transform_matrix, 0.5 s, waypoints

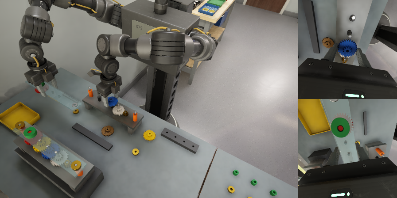R 589 -229 164, 0 0 -100, -100 -2 0, 49. L 445 -2 116, 0 0 -100, -100 5 0, 58. Base. Camera 880 427 774, -60 -32 -73, -53 84 7
right matrix: 0.022 -1.000 0.002 0.589 -1.000 -0.022 -0.001 -0.229 0.001 -0.002 -1.000 0.164; gripper: 0.049
left matrix: -0.048 -0.999 -0.004 0.445 -0.999 0.048 0.004 -0.002 -0.004 0.005 -1.000 0.116; gripper: 0.058
base: 0.000 0.000 0.000

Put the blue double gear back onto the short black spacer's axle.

right matrix: 0.021 -1.000 0.002 0.589 -1.000 -0.021 -0.001 -0.229 0.001 -0.002 -1.000 0.165; gripper: 0.039
left matrix: -0.048 -0.999 -0.003 0.445 -0.999 0.048 0.003 -0.002 -0.003 0.003 -1.000 0.103; gripper: 0.048
